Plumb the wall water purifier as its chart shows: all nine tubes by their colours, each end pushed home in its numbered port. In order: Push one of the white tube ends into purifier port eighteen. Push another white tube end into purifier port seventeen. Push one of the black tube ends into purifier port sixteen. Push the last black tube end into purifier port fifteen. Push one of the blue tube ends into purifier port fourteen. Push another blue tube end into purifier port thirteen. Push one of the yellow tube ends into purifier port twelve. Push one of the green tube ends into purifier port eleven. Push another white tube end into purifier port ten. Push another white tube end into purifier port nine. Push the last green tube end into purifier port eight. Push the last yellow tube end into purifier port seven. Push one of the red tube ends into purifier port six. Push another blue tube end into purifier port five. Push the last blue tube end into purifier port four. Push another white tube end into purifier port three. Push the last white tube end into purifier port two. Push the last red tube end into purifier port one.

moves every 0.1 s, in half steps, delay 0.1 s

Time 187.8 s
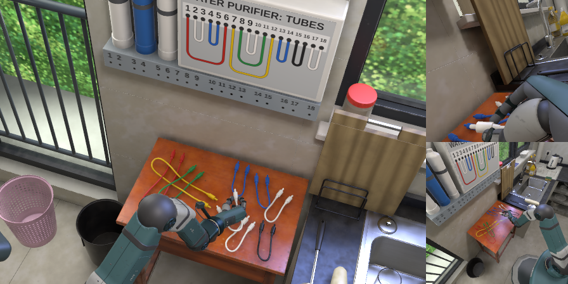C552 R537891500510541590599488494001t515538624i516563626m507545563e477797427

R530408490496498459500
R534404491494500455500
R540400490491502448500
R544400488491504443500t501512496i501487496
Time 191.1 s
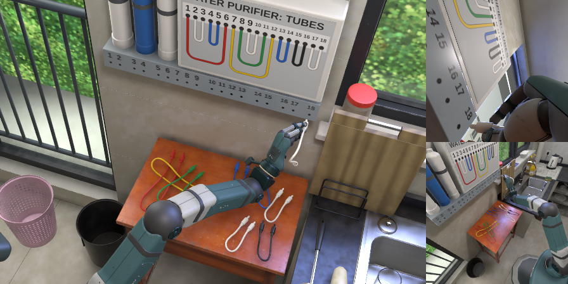C552 R580807506580496559493400503001t515538625i516562625m507545563e481797421

R508506516503502490500
R508506519504502488500
R507506518503502490500
R503504512503502492500
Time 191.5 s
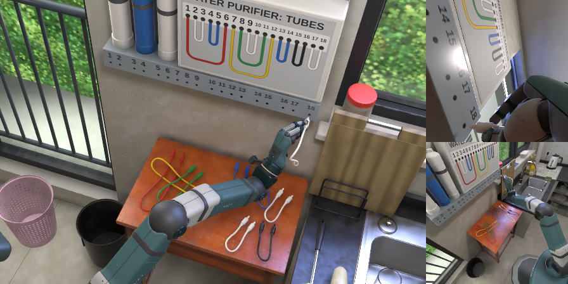C552 R582808509581489558486401501001t515538625i516562625m507545563e484801424

hold
R500500503
hold
hold
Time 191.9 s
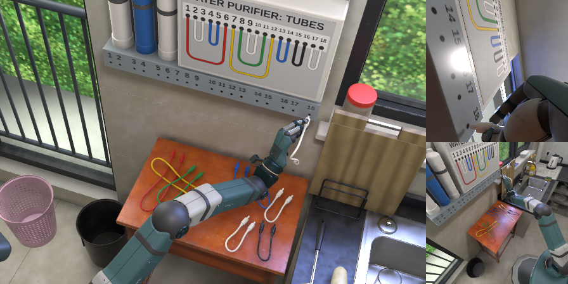C552 R582808510581487557484401500001t515538625i516562625m507545563e486804426

hold
hold
hold
hold
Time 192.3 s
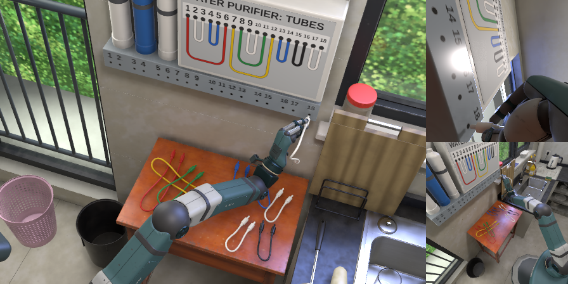C552 R582808510581487557484401500001t515538625i516562625m507545563e486804426

hold
hold
hold
hold
R500500500500502497500
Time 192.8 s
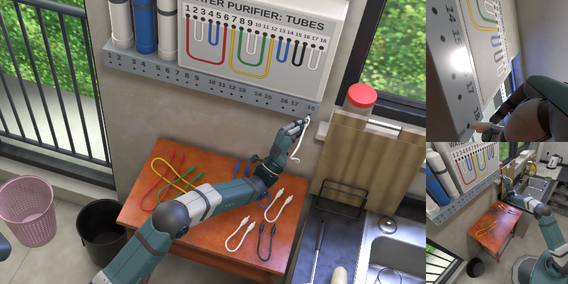C552 R582808510581487557484401500001t515538625i516562625m507545563e486804426

R500500503501502496500
R501500508501502496500
R503500512
R503500512t502512496i501490497
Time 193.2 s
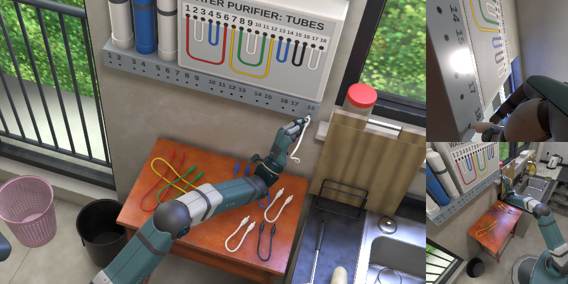C552 R582808511581485556481402500001t515538625i516562625m507545563e486805427

R504502511498500499500
R501502508
R501502506t503514495i502487496
Rt503516494i503485495
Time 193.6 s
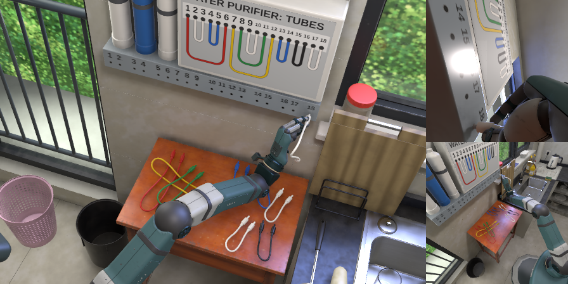C552 R583808513581484556481402501001t515538624i515562625m507545563e487807428

Rt503518493i503483494
Rt503520492i503480493
Rt503522491i503478492
Rt503523490i504477491
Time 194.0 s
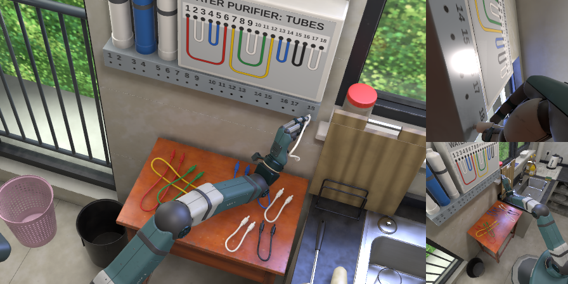C552 R583808513581484556481402501000t516538624i515562625m507545563e487807428

hold
hold
R504500508t505531484i506469485
R506498512500498500500t505533483i507467484
R506500515t505533482i507467483
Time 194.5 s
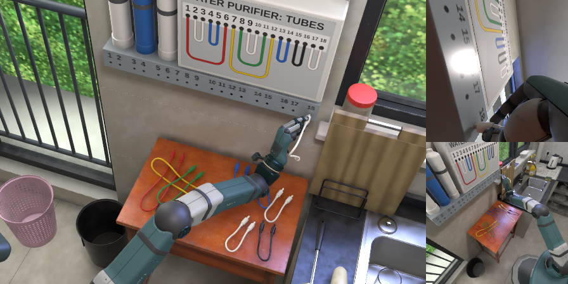C552 R583808513581484556481402501000t516539624i515562625m507545563e487808428

R505502516
R507506518499498502500
R507508518
R507508518
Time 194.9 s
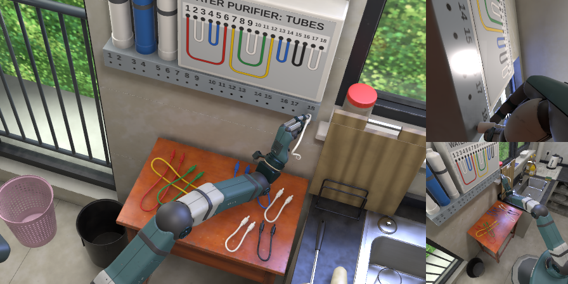C552 R584808514581484557481402500000t513540623i515562625m507545563e488809429

R508510519t508532484
hold
hold
hold
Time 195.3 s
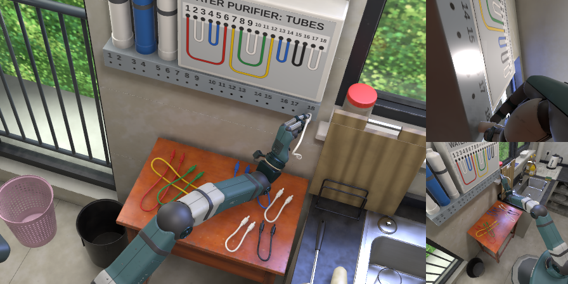C552 R584808515580484557481402500000t514540624i515562625m507545563e488810429

hold
hold
hold
R502506504499500502500
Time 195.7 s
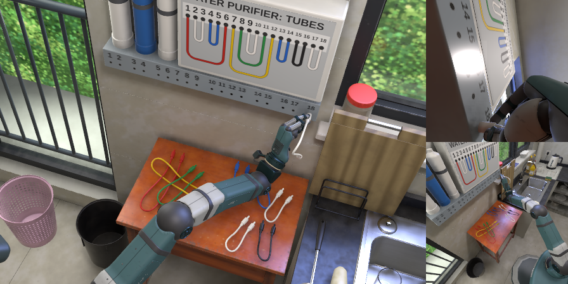C552 R584808515580484557481402500000t514540624i515563625m507545563e488810429

R498506496t506525489i505474489
R498506496t502509497i502491497
Rt499499500i500501500
Rt499497500i500503500
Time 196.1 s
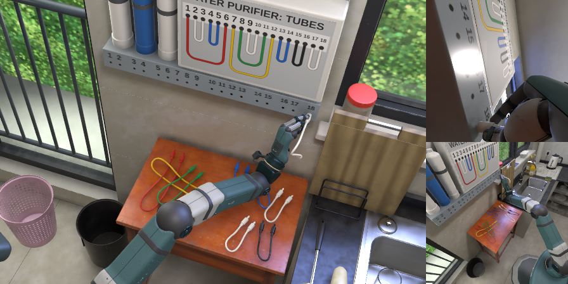C552 R584809515580484557481402500000t515539624i515563625m507545563e488809429

Rt499495500i500504500
Rt500488500i500505500m500499505
Rt500490500m500499506
Rt501493500i500501500m500500506
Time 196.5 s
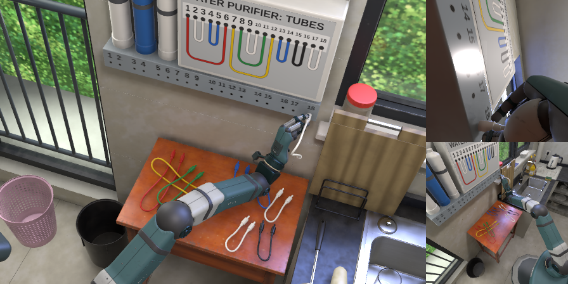C552 R584809515581485557481402500008t514534624i515569626m507545564e488809429

R500500497i500497499m500500506
R490502490m500500505
R476504482t500498500i500498500m500499504
R462510471495502504500m499500502
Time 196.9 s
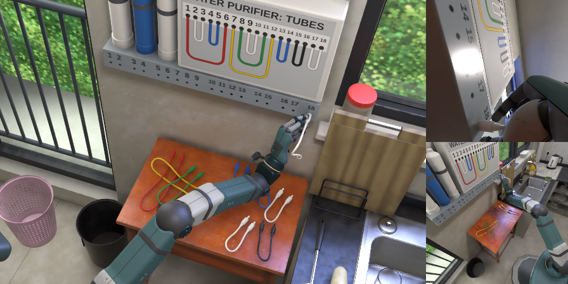C552 R583809514581485557481402500014t515527624i515568625m507544572e487808428

R458516466487504508500i500501500
R467522467472510514500
R479528474458514519500
R490532480447516523500
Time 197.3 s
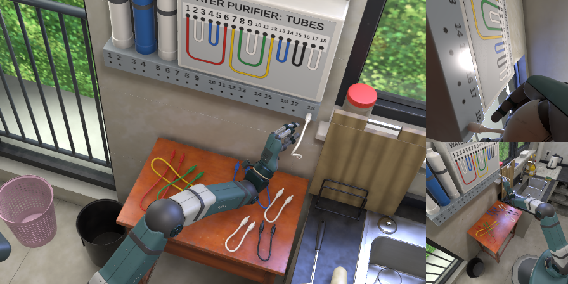C552 R575814507584498554488402514016t515526624i515569625m506544574e478794421

R496536482442514526500t501499500
R499536482439512527500
R499536482438508526500t500499500
R499534484442506524500
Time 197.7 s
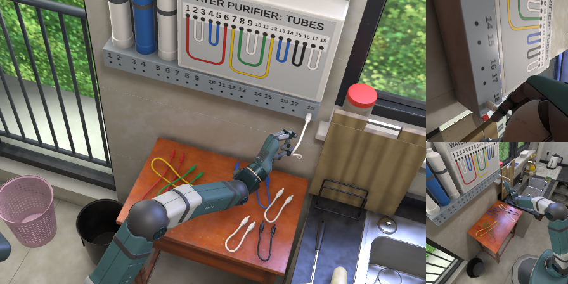C552 R574821504586528542506412547016t515525624i515569625m506544574e472786415

R501530486447502523500
R501526488455500519500
R500520490464500515500
R499516494474498511500
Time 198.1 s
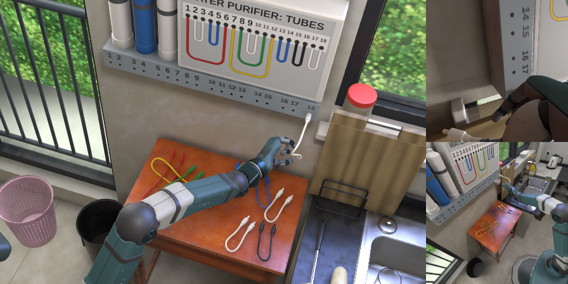C552 R574829500581554524519437575017t515525624i515569625m506544574e467782410

R500510497483498510500
R500504497491500506500
hold
hold
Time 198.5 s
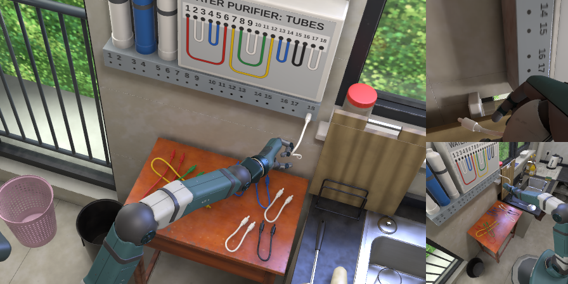C552 R574832499577562517522450583017t515525624i515569625m506544574e466782410

hold
R502504504503500502500
R506506509505502504500
R509510514510502507500
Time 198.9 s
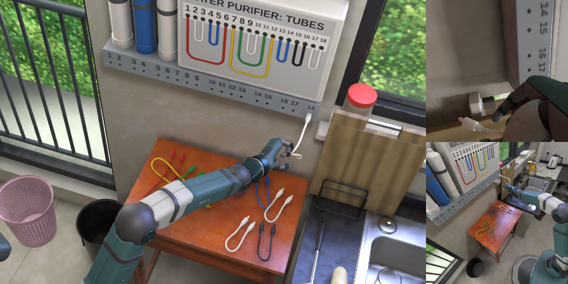C552 R574832499576562517523449583017t515525624i515569625m506544574e466782410

R511512516513502510500
R511514518516504512500
R515516519516504512500
R518518519513504510500
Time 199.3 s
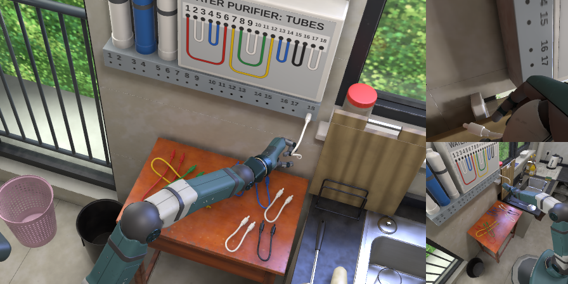C552 R576835502572566522529443577017t515525624i515569625m506544574e469784412

R521520516508502506500
R520518510
R515516506
R508508503501500498500
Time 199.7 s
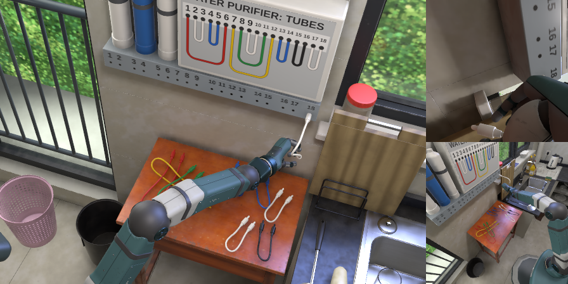C552 R581839505570568524532441574017t515525624i515569625m506544574e474788416

hold
hold
R504500501t500503500i500497500
R509498502t500505499i500495499
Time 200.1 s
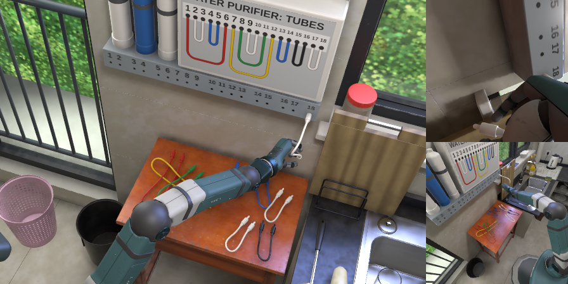C552 R581839506570567524532440574017t515525624i515569625m506544574e474789416

Rt500504500i500497500
R503498500500500500500t500503500i500497500
Rt500502501i500498501
Rt500503501i500497501
Rt500503500i500496500
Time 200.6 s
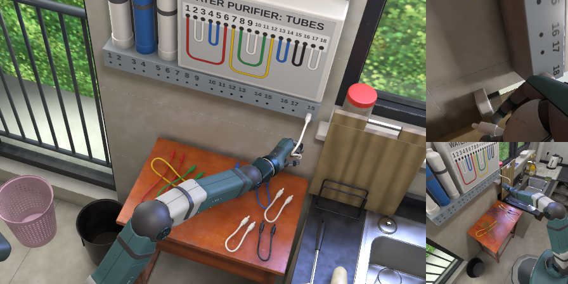C552 R582839506570567523532440574009t515530624i516564625m506544574e475789417

Rt500505500i500494500
Rt500505500i500494500
Ri501494500
Rt501508497i502491497
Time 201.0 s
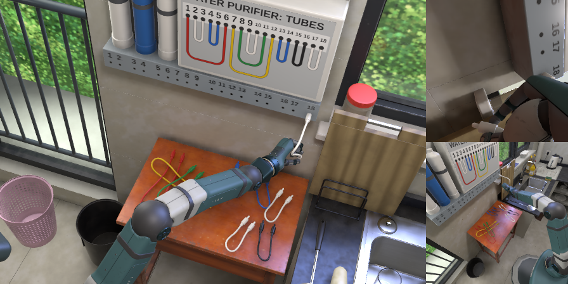C552 R582839506570567523532440574004t515533625i515560626m506544574e475789417

Rt502518493i504482492m500500497
Rt503528487i505474486
Rm501500497
Rt503527488i503474487m501500497
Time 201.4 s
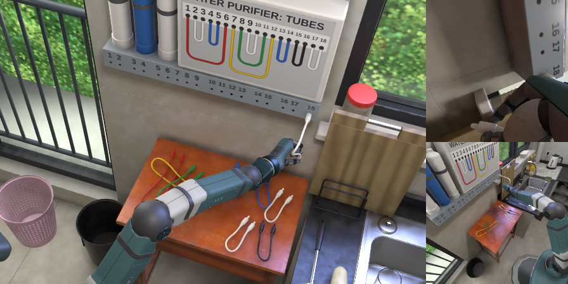C552 R582839506570567524532440574001t515535624i518558625m506544572e475789417

Rt504527489i505474488m500500497
R494494498504500495500m500500497
R488488496510500490500
R480478493516498482500m500500497
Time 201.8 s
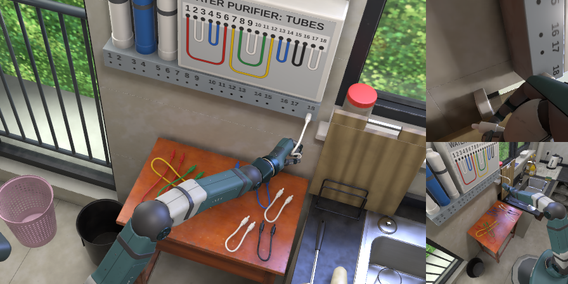C552 R582838506572565525531438573001t514535624i516558625m506544568e474788416

R476472492520498477500
R470464490527498471500
R464456488534498465500t505527489m500500497
R464452491539496459500
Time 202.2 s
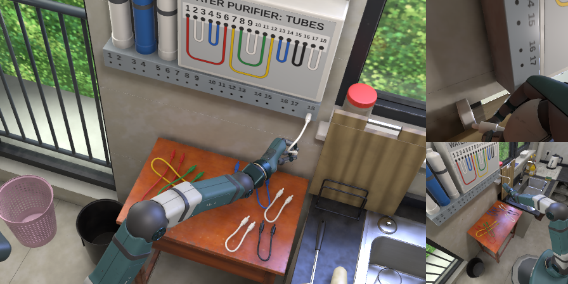C552 R577832504580550533520426564001t514535624i516558625m507544566e472787415

R468450499543496457500
R476452509544496455500
R484454518544496455500
R490458523541496459500
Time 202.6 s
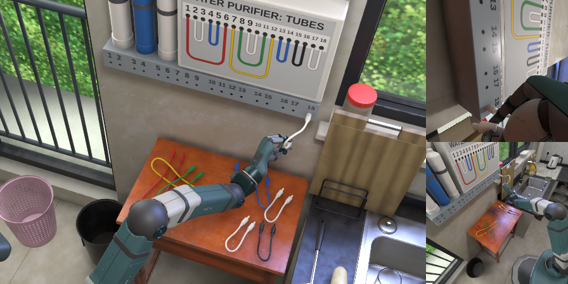C552 R571819505589509545490408537001t515535624i516558625m507544563e475791420

R496462525539496462500
R499466527531496469500
R501470528524496475500
R502474527514498485500
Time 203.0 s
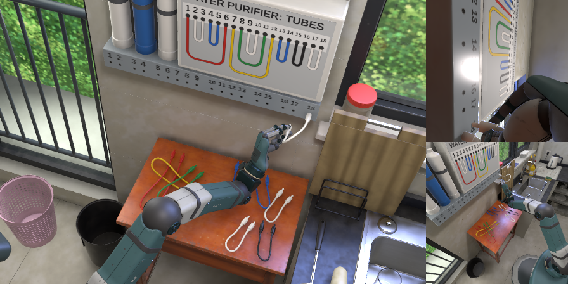C552 R570811509586479546469406516001t515535624i516558625m507544563e481800426

R503482522
R503490512
hold
hold
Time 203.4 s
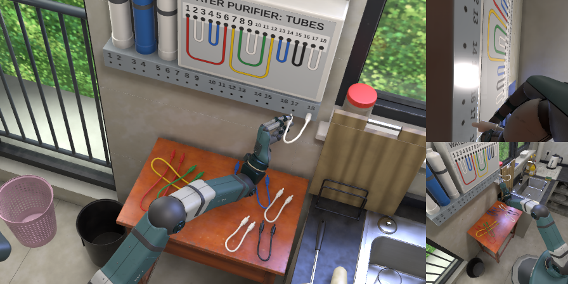C552 R571807513584471546462408510001t516535624i516558625m507544563e483804430

hold
hold
hold
hold
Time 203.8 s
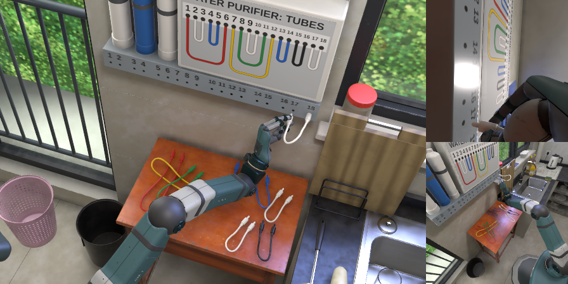C552 R571807513584471546462408510001t516535624i516558625m507544563e483804430

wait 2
R501500506499500502500
R504500511
R505500514497502500500
R505502514
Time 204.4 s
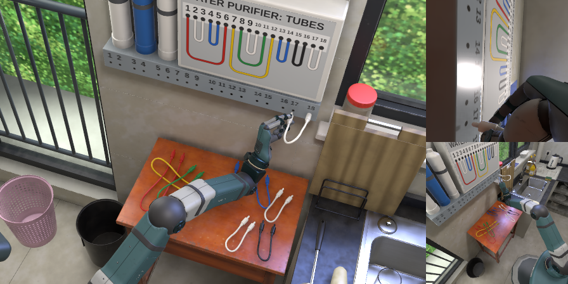C552 R571807515584472546463408511001t516535624i516558625m507544563e483805430

R505500514
R505502514
R503502512500500500500
R502502511
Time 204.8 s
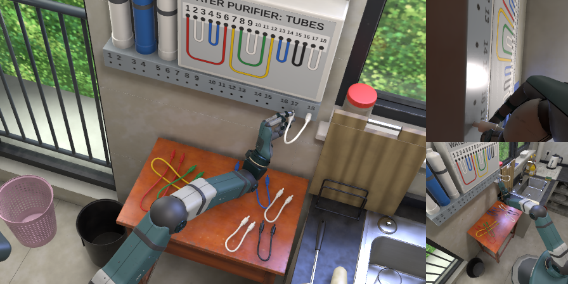C552 R572807518584472546462408512001t516535624i516558625m507544563e484807431

R501502508
hold
hold
R503502510t504529487i506471486m500501500
R505500514500498503500t504530486i506471485
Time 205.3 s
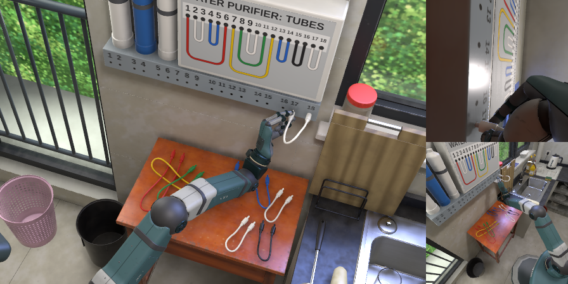C552 R572807518584471546462408512001t516535624i516558625m507544563e484808432

R505502516
R505504516500498500500t505530486i506470485
R504508518500498500500
R505510519
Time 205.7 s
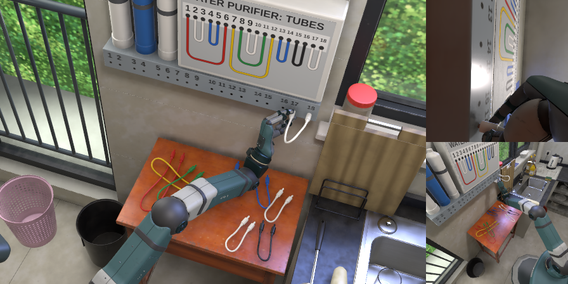C552 R573807519584471546462408511001t514536624i516558625m507545563e485809433

R507510518
R506510515
hold
hold
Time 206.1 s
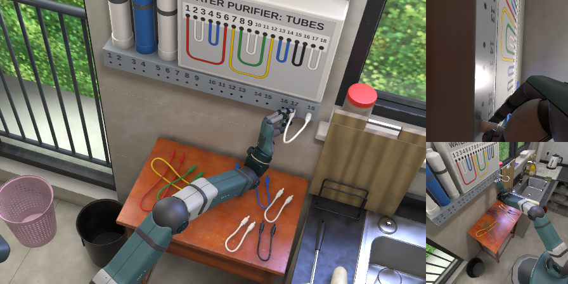C552 R573807521583471547462408510001t514536624i516559625m507545563e485811434

R502508504
R499508494499498504500t505522491i504476490
R499508494t501508498i501491498
R500508497499500502500t499499500i499501500
